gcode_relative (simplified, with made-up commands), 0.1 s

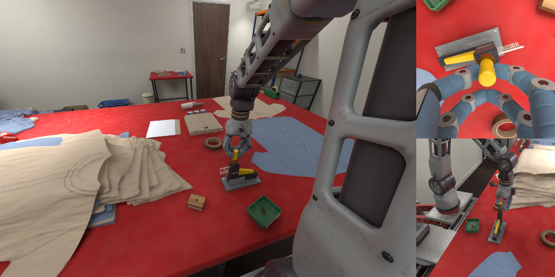R 718 -65 168, -1 0 -100, 26 96 0, 10, tips 18 -11 145, 18 15 145, -18 6 145, -18 -3 145. Base. Camera 320 165 527, 80 -23 -55, -28 -96 0

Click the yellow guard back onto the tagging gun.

G91 G1 X0.0 Y0.0 Z0.0 A0.0 B0.0 C0.0 S0.0
